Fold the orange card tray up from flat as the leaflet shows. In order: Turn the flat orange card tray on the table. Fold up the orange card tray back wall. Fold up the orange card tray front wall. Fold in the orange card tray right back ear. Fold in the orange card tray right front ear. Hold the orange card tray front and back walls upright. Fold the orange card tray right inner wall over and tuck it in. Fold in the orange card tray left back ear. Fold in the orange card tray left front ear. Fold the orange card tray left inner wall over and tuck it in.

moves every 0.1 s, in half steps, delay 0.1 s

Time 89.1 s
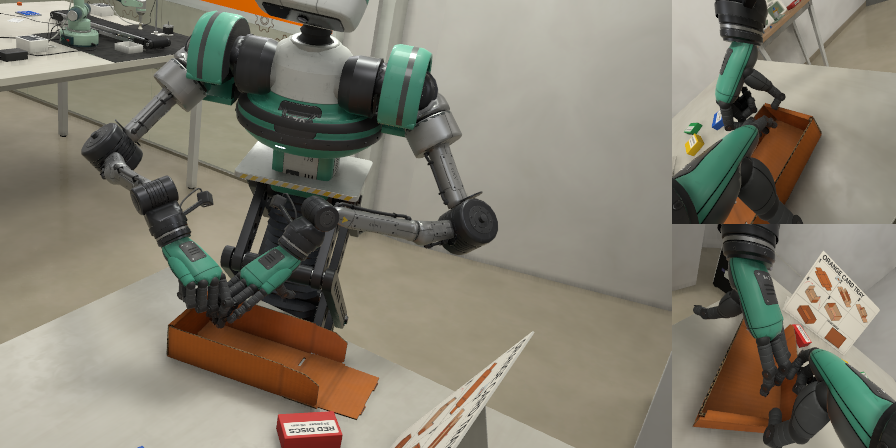C524 R467674525507600495580491441030t520513608i517573608m507543574r490540566l478540559e404640613 L489678541494600506578500563096t515537606i524371607m504370608r487369605l469375583e587644586

R504490502508542501500t497504499i500501500m500501500r499500500l501499500 L563440458486512515500
R506496501510554503500t499505499m500500501 L566454448481516521500
R506498501510558503500i499505501r500500501 L570462443478518528500
R505498504508558504500 L574466438476518529500
R505498504508556504500i500501500 L570470436477516526500
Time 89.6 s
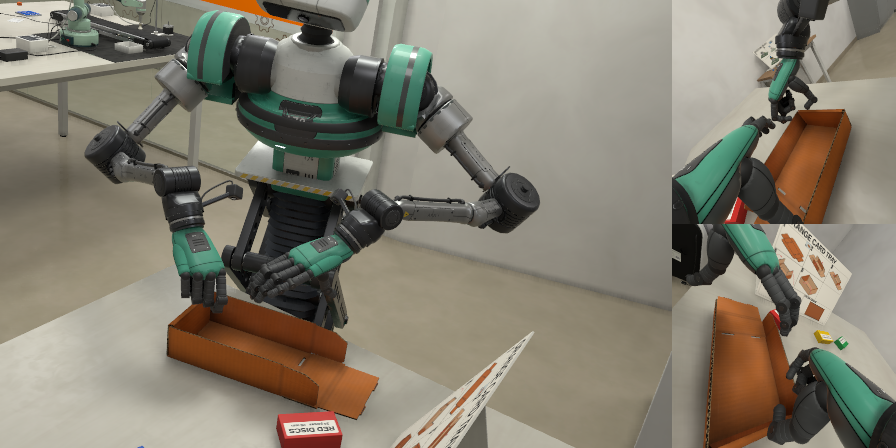C524 R468671526504600500548498412024t517519607i517573607m507543575r490540566l479539559e405641613 L506663528476597491583525549096t515537606i521371607m504370608r487369604l469375583e606630590

R507498503510556503500 L552480449482510520500
R507498503510558503500i500501500 L531492468491506511500
R505500504508558504500 L514500488496502505500
R506500505508558504500t500499500i500501500 L503500498
R506498505510558503500
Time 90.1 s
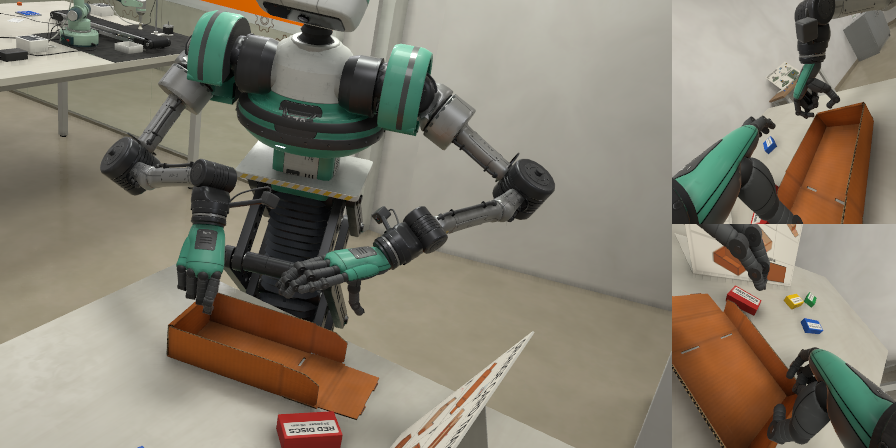C524 R470671527503600506496506400025t517519607i517574607m507543575r490540566l479539559e414645611 L516659518463591482582541539096t515537606i521371607m504370608r487369604l469375583e613623595

R506498505510552503500e540502474
R505500504505530504500
hold
hold
hold
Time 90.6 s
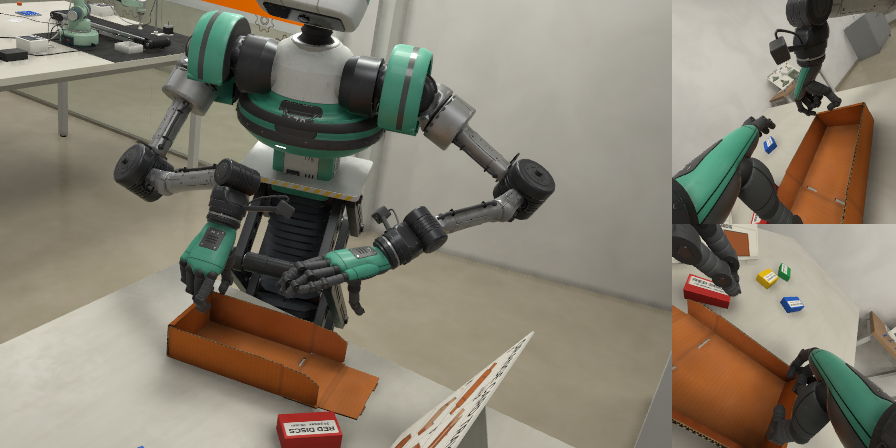C524 R471671528504600509466510406026t517519607i517575607m507543575r490540566l479539559e422646607 L516659519463591482582541539096t515537606i521371607m504370608r487369604l469375583e613623595

hold
Ri500501501
Rt500495505i499509504m499502505r500500502
Rt500481513i500527507m498515526r499501514l500499507
Rt500464511i502540503m497550540r497527543l498508531
Rt499454497i505543495m498572530r496569544l494544545
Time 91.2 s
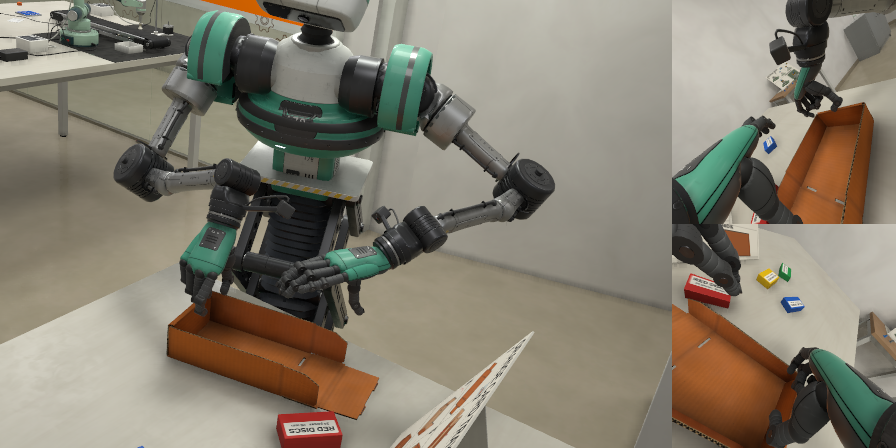C524 R471671528504600509467510406049t517508616i516593614m505549591r490540575l479538563e422646606 L516659519463591482582541539096t515537606i521371607m504370608r487369604l469375583e613623595

Rt497464489m499568509r497583524l488580522
Rt496480488i503514494r500561499l491576495
Rt499494494m501520493l497542482 L500500500
Rt501497497r501512493l502513489
Rl501505495
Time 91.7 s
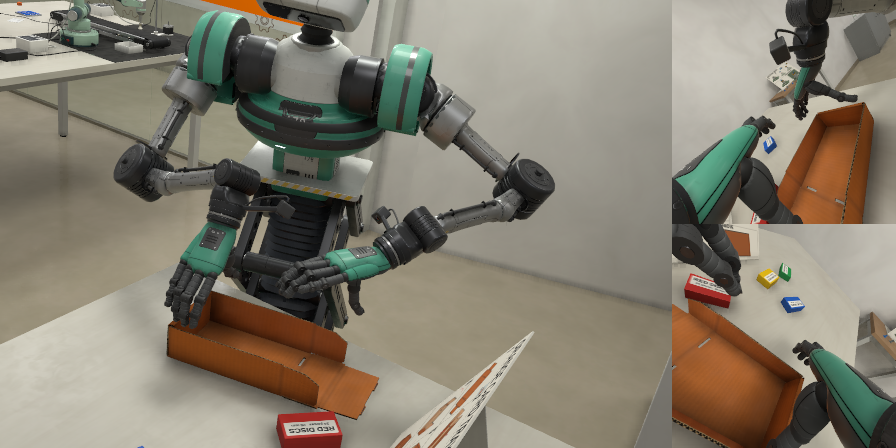C524 R471671528504600509467510406096t514465607i521629607m504628610r487624608l469620589e422646606 L516659519463591482582541539096t515537606i521371607m504370608r487369604l469375583e613623595

Rm500501499l500504496 Lt500497503i498503504m500509504r500503501
Rr500502499l499503497 Lt501490509i496511510m500543507r500529510l501510510
Lt502483514i495519515m501574488r500571500l504542522
Rl500501499 Lt499481513i496520513m502571469r502581473l508576505
Lt501484509i498515508m502543463r503559456l508574470
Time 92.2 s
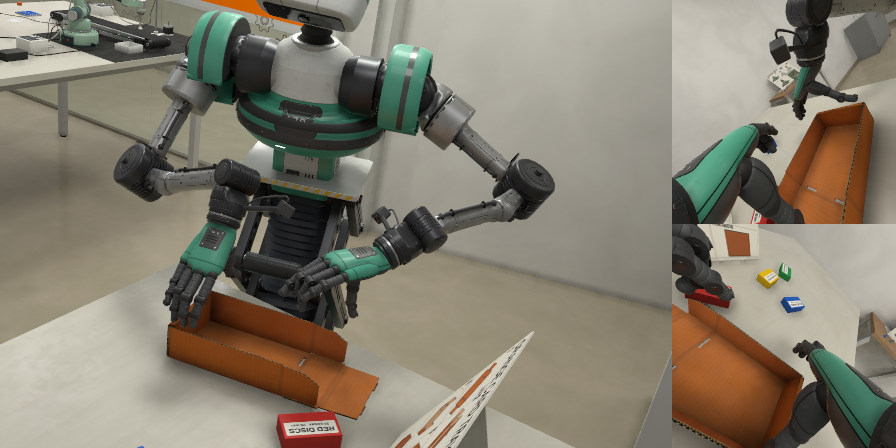C524 R471671528504600509467510406096t515463607i521629607m504630608r487631604l469625583e422646606 L516659519463591482582541539096t516525617i517383619m505429608r487420613l472401602e613623595

Lt499491504i499508503l505543456
Lr501505484l502512472
Lm500502495l501500490
R500508500 Lt500497501i499500500m500501497r500500495l501500496
R504540499 Lr500500498l500499497
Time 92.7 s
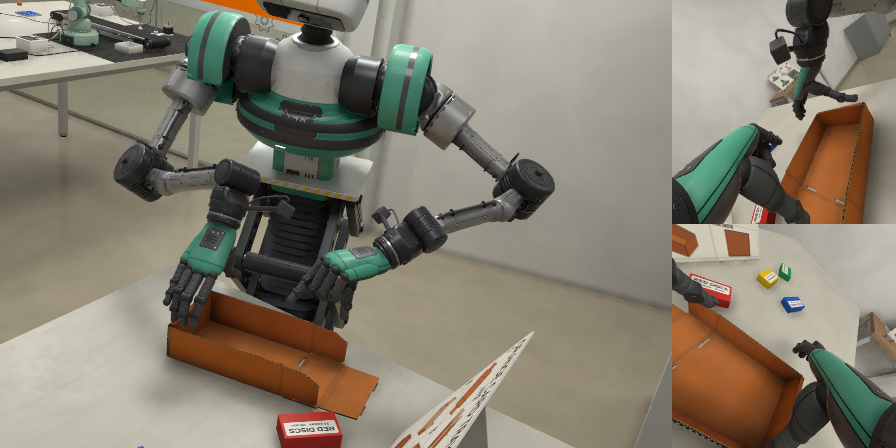C524 R471671528504600509467510406096t515463607i521629607m504630608r487631604l469625583e422646606 L516659519463591482582541539070t515513623i516398625m506456575r490460569l479461562e613623595

R508566501500502500500t500501500r500499501l500499501 Lt500497501i500501500r500500497l500500498
R509552509i500500501m500499501 Lt500496501i500504501
R506526513t500503503i500497503m500497503r500497503l501497503 Lt500487503i501514503m500500497r500500497l500500498
R504512509496500501500t500503502i500499501m500499500r500496504l501498503 Lt500496500i500502500m500499500r500500499l501500500
R502510506492500503500t500508506i500495503m500497501r500495505l501497504 Lt500492501i500508501m500500499l500500499
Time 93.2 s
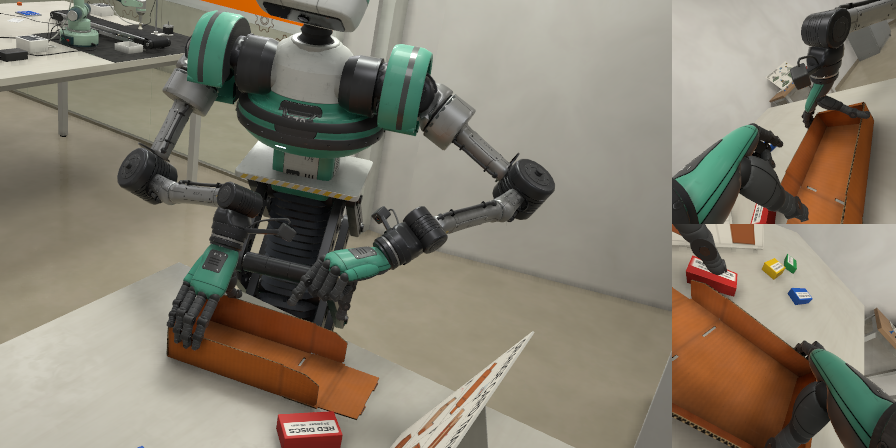C524 R473682529504600509466509406096t515465608i521629608m504629610r487629606l470623586e423649610 L516659519463591482582541539057t515503625i515406627m506456573r490460565l478461559e613623595

R500514503492500503500t500504503i500498502m500500499 Lt500481502i500518501m500500498r500499498l500500498
R497516502492498503500t500505504i500498501 L497500500t500499499i500501499m500500501r500500501l500500501
R484516509495494503500 L490500502499504506500t500503498
R472514515497488502500r500499500 L480498507497506510500i500491498
R463512516497486502500t498506504 L477496509497504510500t500501499i500498499m500500501
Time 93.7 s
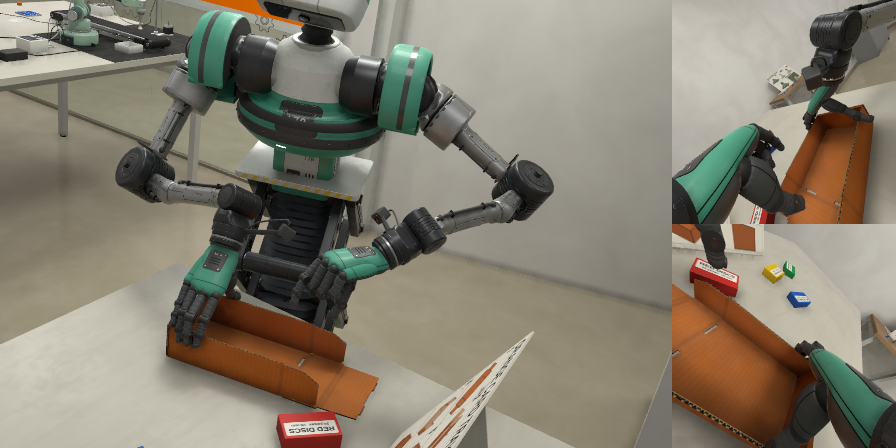C524 R472683530502600504468504405096t516464607i521628608m504628609r488626610l471621589e421650613 L515659519462591482582542538048t515496625i515411626m506456574r490460566l479461559e612624595

R461510518497486502500 L475496510497504510500t500492501i500509501m500500499r500500499l500500499
R462510519498486501500t496505503r500500499 L475498510495506511500t500497500i500502499m500501500r500499500l501500500
R464510518497484500500t495505503 L477498509495506511500t500496496i500504493r500499500
R464510518496484501500i501498502r501501499 L479498508495506511500t500498493i500501492m500500501r500500501
R462510519497484502500r501502499e454484532 L476500507495506511500t500493498i500504501m500500499r500500499l500500499e491514501
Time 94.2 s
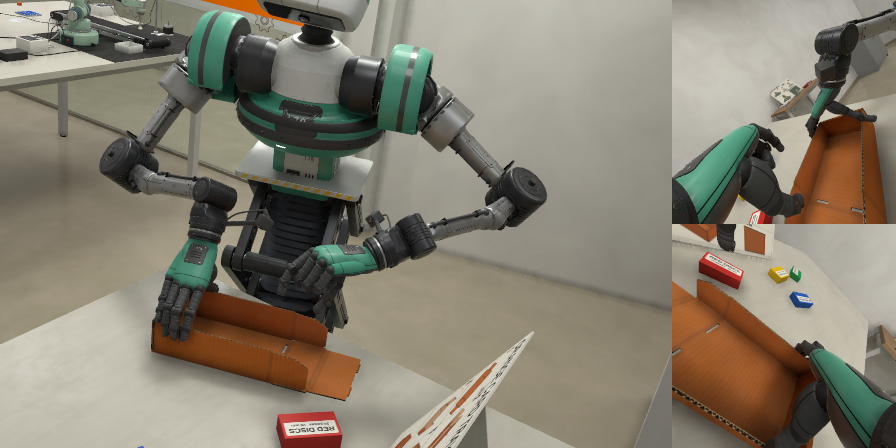C524 R462683535502600503482504402096t516465608i521628608m504628609r487626608l471621589e411649619 L508658522451585481579552532043t516494623i515415622m506457574r490459566l479461560e610629596

R463510521497484502500e455482534 L473504507497506510500t501482498i501516499m500500497r500500497l500500498e486518500
R467510519496486501500r499500500e461484535 L472510498497506510500t500499495i500503492m500499500r500501500l499500500
R478512511t498505503 L482520471496510512500t499504494i499498492m500500501r500500501l500500501
R488516504 L491526445496516515500t499507493i499493493
Ri499497502 L495530433495518518500t499500493i500501493
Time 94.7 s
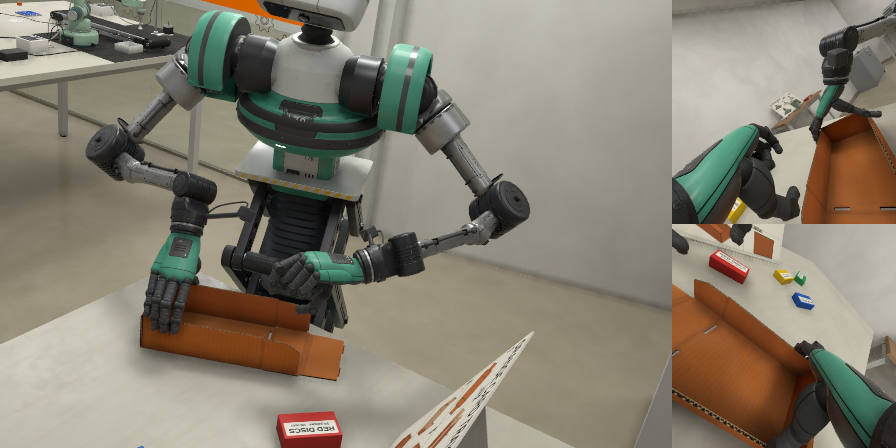C524 R456683538501600503491503400096t515465608i522629608m504628609r487627608l471621589e402645626 L502660519441579482575562523035t515488616i515419615m506456574r490460566l478461559e604637595

R494518502496498501500 L495528433495518518500t501496492
R494520502 L497524436495518518500t501494494i501504496
R494522502t500505503i500498501 L500518441496516515500i501503499
L500512466499510508500t500498500i500502499
L499504488500502503500t500491498i501509497m500500498r500500498l500500498
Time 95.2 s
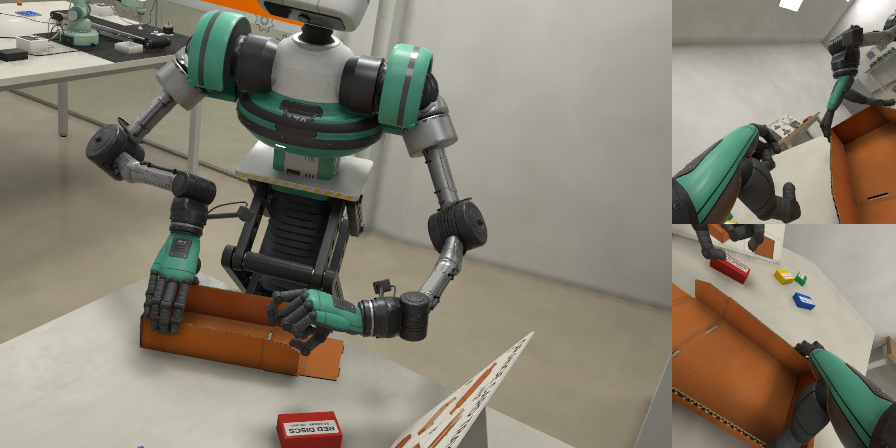C524 R456683538501600503492503400096t516464607i521629608m504628609r487627608l471621589e401645626 L501666504427568490567574509028t516483607i516423608m506457574r490460566l479461560e582646585

Lt500497499i500503499m500499500r500501500l501500500
Lt500500499i500499501m500500501
Lm500500501r500500501l500500501
hold
L499502496
hold
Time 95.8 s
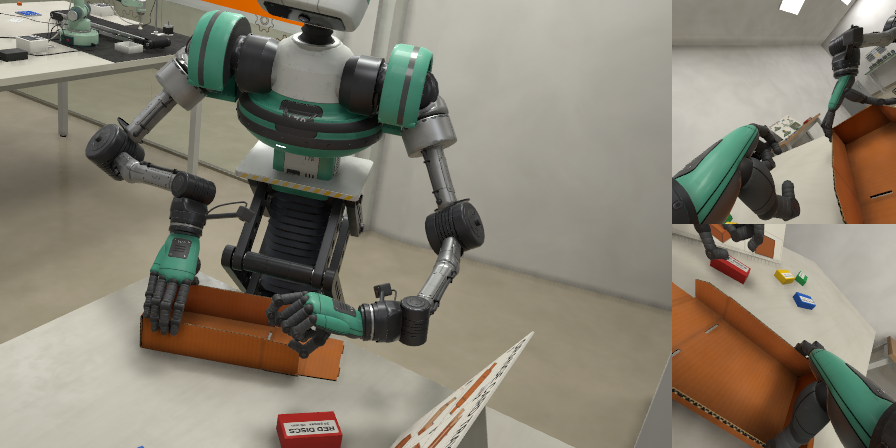C524 R456683538501600503492503400096t516464607i521629608m504628609r487627608l471621589e401645626 L501666503426567490566575508025t516481606i516425608m506456574r490460566l479461560e581645583

L498502497
hold
hold
L497506500
L496540508499498508500
L492572520498494518500
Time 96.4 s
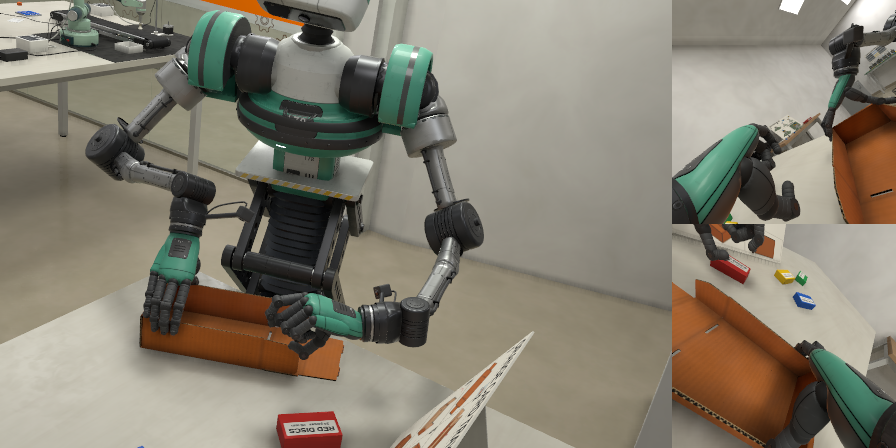C524 R456683538501600503492503400096t516464607i521629608m504628609r487627608l471621589e401645626 L501667502426567490566574508025t516481606i516425608m506456574r490460566l478461560e580646583

L492562537499496516500e488530538
L492536552
L493516566500500503500
L489506571
L470500562
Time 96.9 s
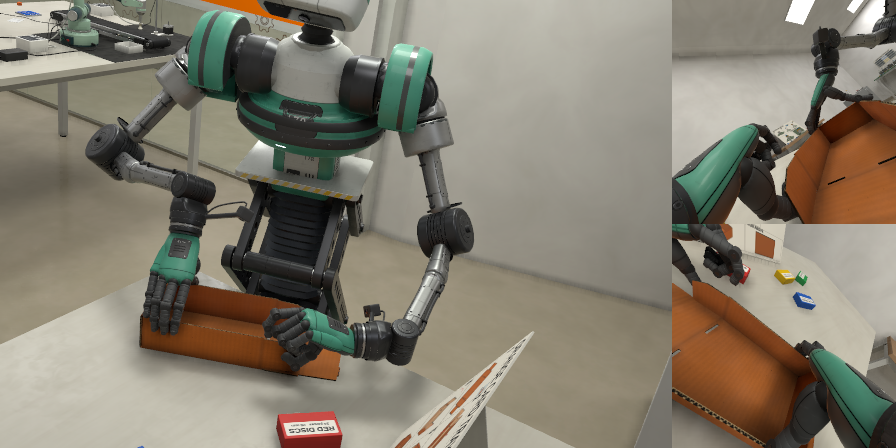C524 R456683538501600503492503400096t516464607i521629608m504628609r487627608l471621589e401645626 L499679514420559487558581509025t516481606i516425608m506456574r490460566l478461560e579653595

L450500550
L434502527t502500500e485510506
L427502500
L433500474
L447500459t501500500
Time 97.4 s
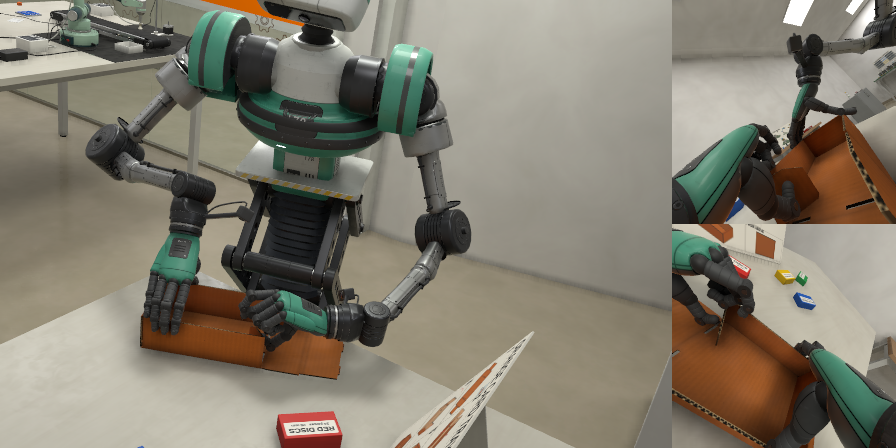C524 R456683539501600503493503400096t515464607i522629608m504628609r487627608l471621589e401645626 L485679524420559487558581509026t516482606i516425608m506456574r490460566l478461560e578656600

L470500467
L498500490
L540500518t499500500
L576498539t498500500
L592498548e578492555
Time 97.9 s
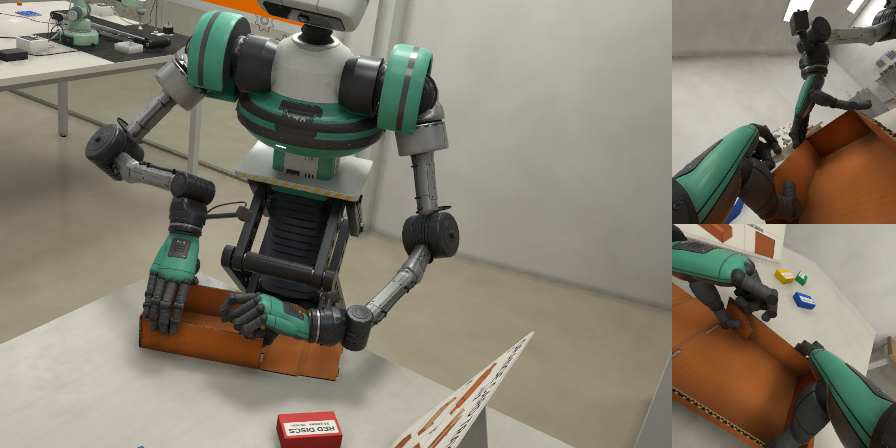C524 R456683538501600503492503400096t516464607i521629608m504628609r487627608l471621589e401645626 L482679520420559487558581509026t518482606i516425608m506456574r490460566l478461560e574656597

L595500545
L597500544
L594500547
L576502559
L554502574e548476569
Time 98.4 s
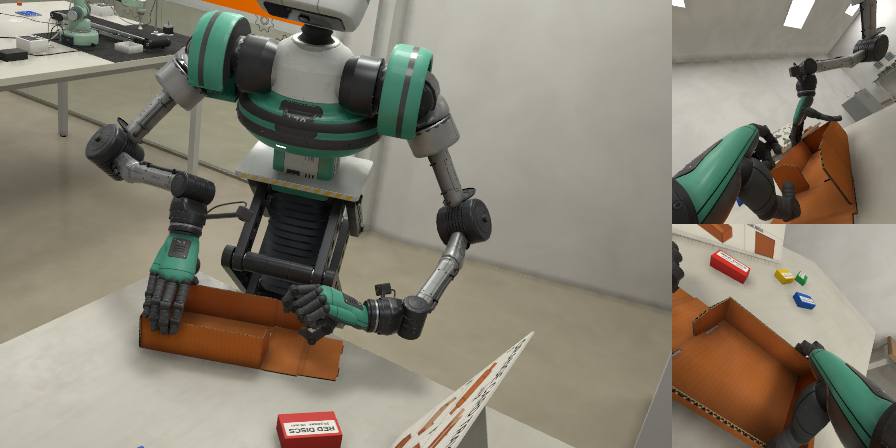C524 R456683538501600503492503400096t516464607i521629607m504628609r487627608l471621589e401645626 L508678534420559487558581509026t516482606i516425608m506456574r490460566l478461560e593653613

L523502589e539476573
L492504589e521482568
L447504550e493504529
L416502503
L437500459502510499500
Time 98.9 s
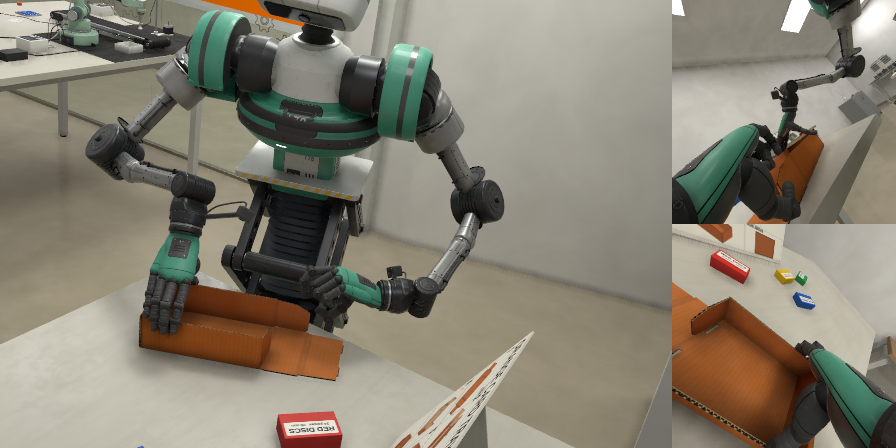C524 R456683538501600503492503400096t516464607i521629607m504628609r487627608l471621589e401645626 L512679553420559487558581509026t516482606i516425608m506456574r490460566l478461560e600649629

L470500433502518499500
L471500430500520500500
L450500442500518500500
L430500471500516500500e451508434
L424500500500514500500e460506457
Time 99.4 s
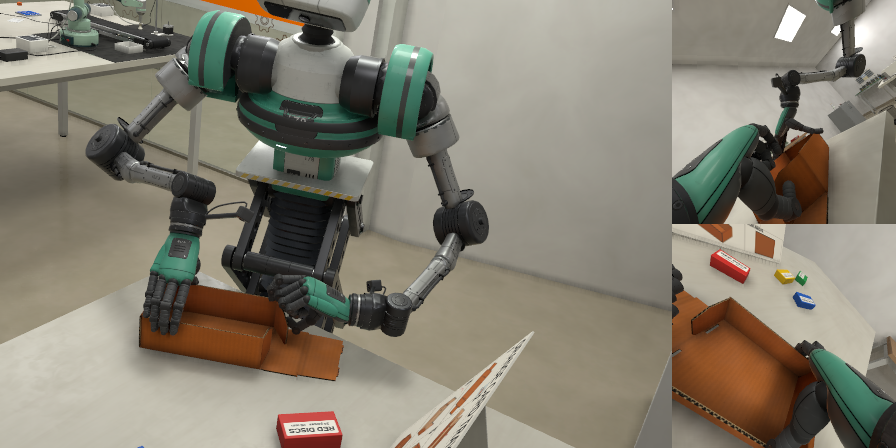C524 R456683538501600503492503400096t515464607i521629607m504628609r487627608l471621589e401645626 L496679540419559499559581501026t517482606i516425608m506456574r490460566l478461560e588654609

L434500534500510500500t499499500
L450500554500506500500
L473500541500504500500
L496500508500500497500
L527500469501494487500
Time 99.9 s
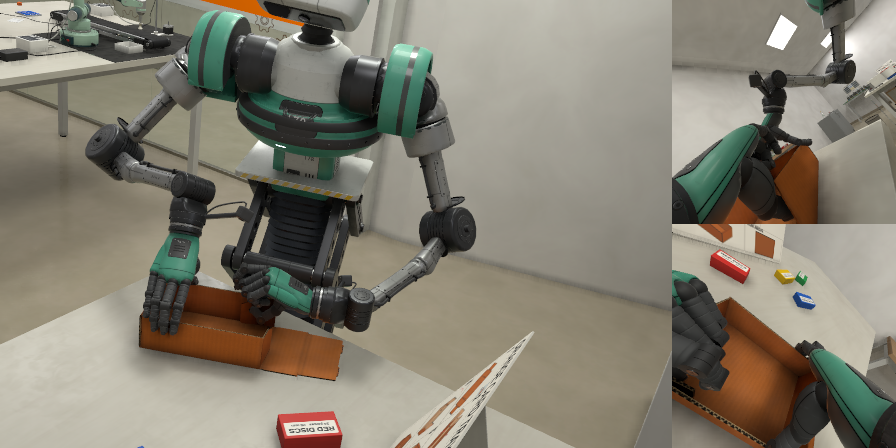C524 R456683538501600503492503400096t516464607i521629607m504628609r487627608l471621589e401645626 L481679548419558506558581495025t515481606i516425608m506456574r490460566l478461560e582656606

L554500440500488476500t501500500i500501500
L567500436498488470500
L570502446499490467500t501499500
L570506461502490464500t500498500i500503499e556452475
L570508468501490463500t500498500i500501500e556448478
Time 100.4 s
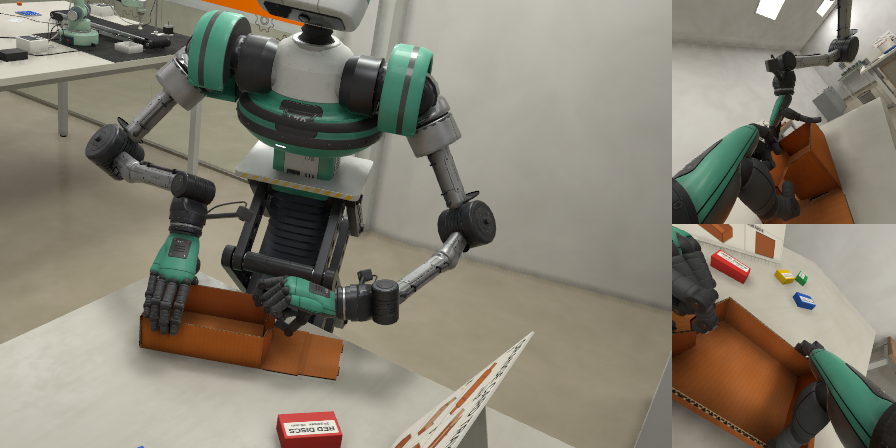C524 R456683538501600503492503400096t515464607i521629607m504628609r487627608l471621589e401645626 L495680536434575499575566501025t516481606i516426608m506456574r490460566l478461560e592649601

L571510472501492463500i500503499e551450482
L569512476504492463500t501495499i501506499m500500497r500500497l500500498e542452483
L564520480504492463500t500501500i500501500m500500501r499500500l501500500
L560528485504492463500t501501500i500498501m500500501r500500501
L558532486504492463500l500500501
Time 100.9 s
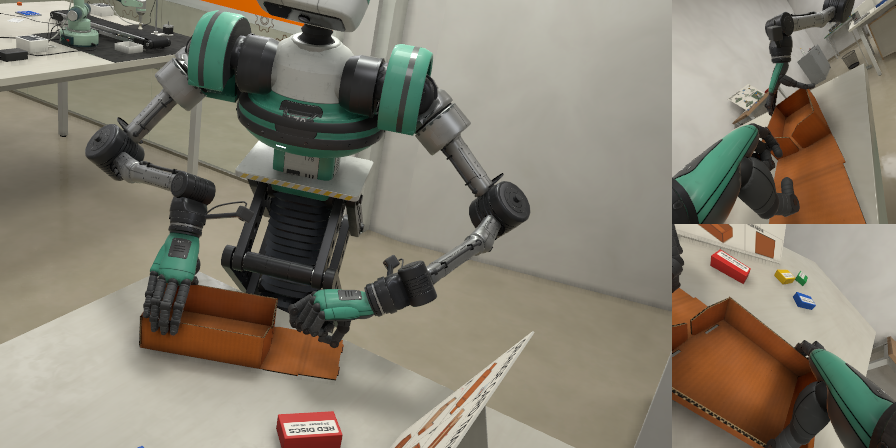C524 R456683538501600503492503400096t515464607i521629607m504628609r487627608l471621589e401645626 L514683529460592497591540508018t516477606i517431607m506456573r490460565l478461559e604636596

L555534488505492465500
L533522491504494478500
hold
L500500500499500498500
hold
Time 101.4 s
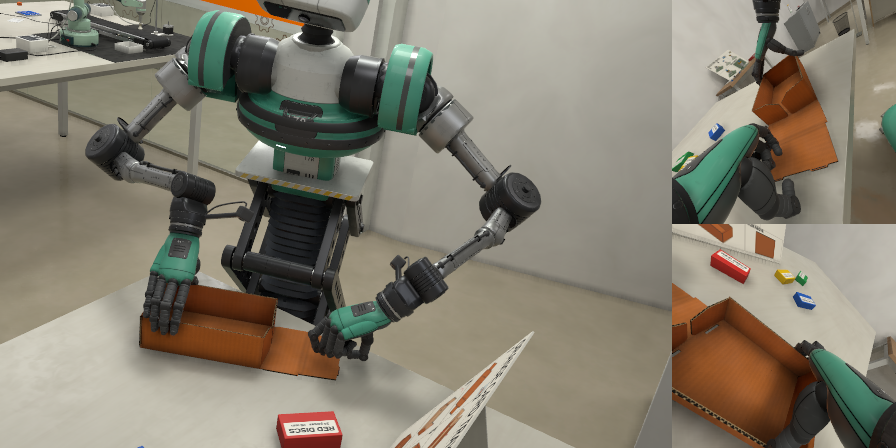C524 R456683538501600503492503400096t515464607i521629607m504628609r487627608l471621589e401645626 L527690527486599498598514516022t517479606i517428608m506456574r490460566l478461560e607631594

hold
R496524501 L497510500500500497500
R496528501492500503500 L494518502501500494500
R496530501491500501500 L494518502
R497532502491500501500 L494518502500500497500
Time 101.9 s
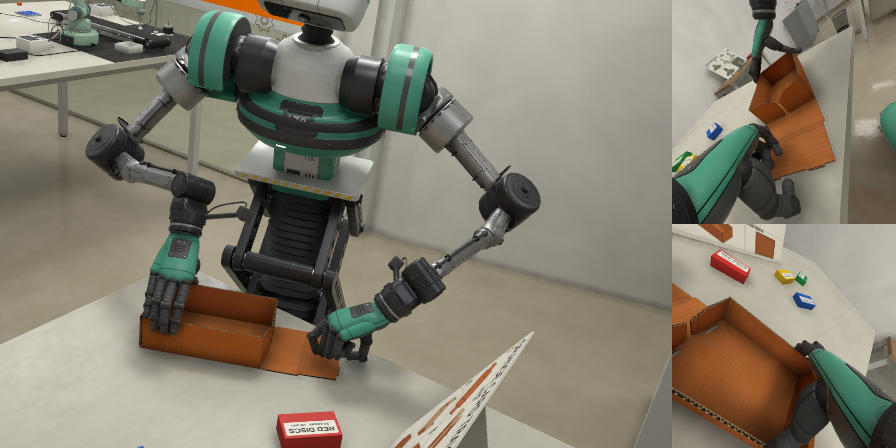C524 R456683538501600503492503400096t515464607i521629608m504628609r487627608l471621589e401645626 L527692528488599498598512515022t517479606i517428608m506456574r490460566l478461560e607632594

R496534501 L493514500
L493508500t500500501
L487506499502500499500
L481506501t500500501
L478506501t500500501
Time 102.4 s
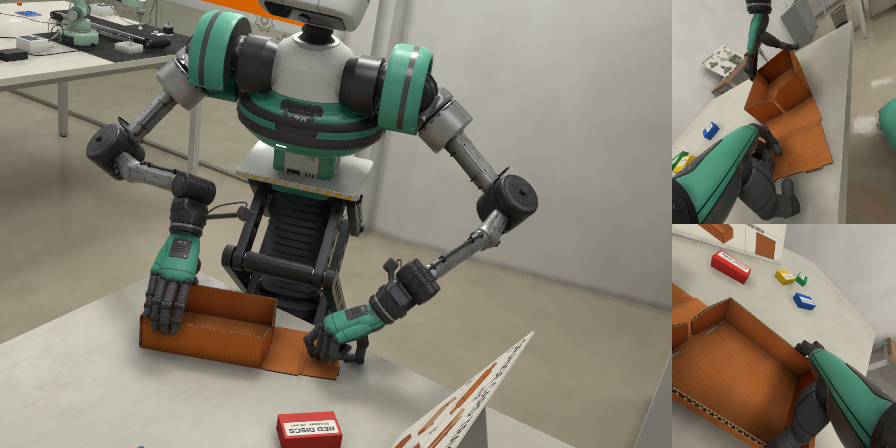C524 R456683538501600503493503400096t515464607i521629607m504628609r487627608l471621589e401645626 L525694528490599498598510516022t516479606i517428608m506456574r490460566l478461560e606633593

L480506499
L483508500
hold
Lt501497500
Lt501496500
hold
L486506500t501495499
